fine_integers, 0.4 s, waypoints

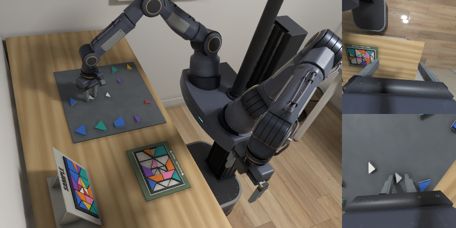R 575 -240 22, 0 0 -100, 91 41 0, 31. L 330 461 273, 0 0 -100, 0 100 0, 110. Base. Camera 825 749 1000, -40 -57 -71, -89 42 16
57490,-23988,2249,17034,26390,-36,3073,32978,46101,27273,2,-31397,8,11000,0,0,0

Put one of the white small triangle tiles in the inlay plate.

57512,-24030,2229,17045,26375,-28,773,32984,46094,27272,1,-31399,12,11000,-5,5,5
